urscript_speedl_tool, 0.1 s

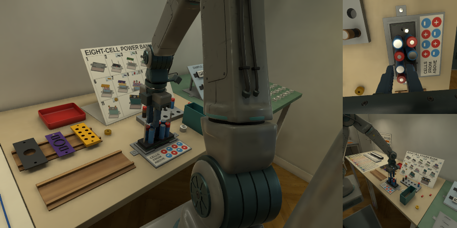R -17 391 644, 1 100 0, 68 -1 -73, 23. Camera 1282, 6 48 88, 99 -12 0

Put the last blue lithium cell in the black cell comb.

speedl(in_tool([0.106, -0.068, -0.052, 0.00, 0.00, 0.00]), a=5)
rq_move(202)
